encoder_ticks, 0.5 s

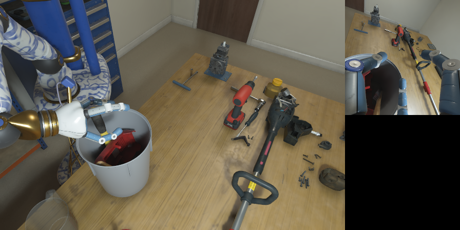R joints 12 33 23 82 55 88 -21, 497 253 407, -32 88 -35, 95 32 -4, 77, tips 0 -43 147, 43 25 147, -40 23 147. Torso joints 522. Camera 924 291 850, -65 18 -74, 24 97 3
2181,2422,2305,2984,2679,3054,1809,77,0,-43,147,43,25,147,-40,23,147,522

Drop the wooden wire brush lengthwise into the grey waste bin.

2190,2400,2312,2872,2690,3132,1922,70,0,-43,147,37,21,147,-37,21,147,521
